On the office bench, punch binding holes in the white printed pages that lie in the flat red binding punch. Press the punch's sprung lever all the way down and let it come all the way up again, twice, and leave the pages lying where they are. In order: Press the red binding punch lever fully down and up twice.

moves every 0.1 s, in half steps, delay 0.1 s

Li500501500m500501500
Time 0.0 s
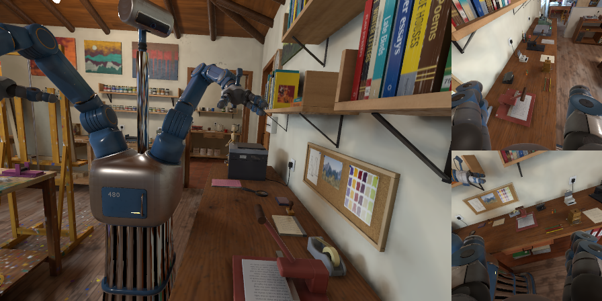C510 R384501374592538498485532406115t500428616i515570617m485570617e336449446 L514492426521547414403499475114t500572616i515429617m485429617e470452542

L502508496505500498500t500495500i500506500m500506500
L504522486514500498500t500488500i500512500m500512500
L506538476524502495500t500488500i500511500m500511500
L508550466529502493500t500489499i500511499m500511499
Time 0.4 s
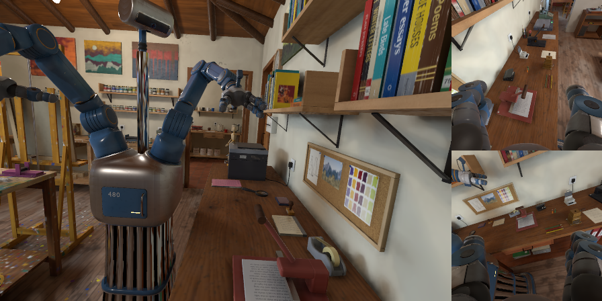C510 R384501374592538498485532406115t500428616i515570617m485570617e336449446 L514495425522553418403502476104t500565617i515438618m485438618e470449539

L511560461534500493500t500490499i500511499m500511499
L512566457535500491500t500489500i500511500m500511500
L512570457535502491500t500488500i500512500m500512500
L513570456535502491500t500488500i500512500m500512500
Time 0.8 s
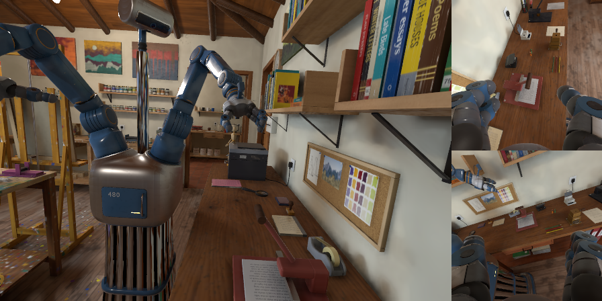C510 R384501374592538498485532406115t500428616i515570617m485570617e336449446 L517509416525570433403514479080t500553616i515450617m485450617e471438517

L513570456536500492500t500488500i500512500m500512500
L512572457536500494500t500488500i500512500m500512500
L511572457534502493500t500497500i500503500m500503500
L512570457533502490500t500489497i500509498m500509498
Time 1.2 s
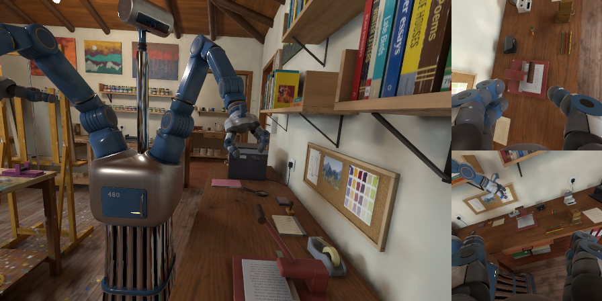C510 R384501374592538498485532407115t500428616i515570617m485570617e336449446 L519525406528584454404524485054t500539616i515462618m485462618e475435491

R501498503 L514568458533500490500t500496500i500504500m500504500
L512570459535500491500t500492498i500506499m500506499
L508568462535500491500t500487496i500511497m500511497
L507560468535502491500t500498500i500502500m500502500
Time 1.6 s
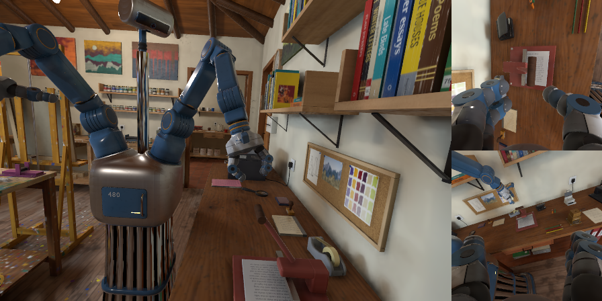C510 R384501374592538498485532406115t500428616i515570617m485570617e336449446 L522541396533592477406533493042t500533615i515468617m485468617e489443472

L506548476531502494500t500504502i500498501m500498501
L504538482525500493500i500495502m500495502
L502526490516500494500
L501516494508502497500
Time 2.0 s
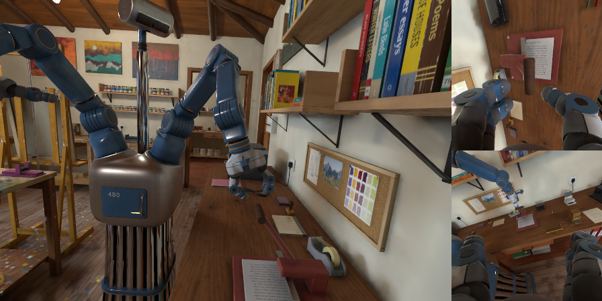C510 R384501374592538498485532407115t500428616i515570617m485570617e336449446 L523551391538593497407538501042t500533616i515468617m485468617e495453455

L501508498t500501500
L502502501500500500500
hold
hold
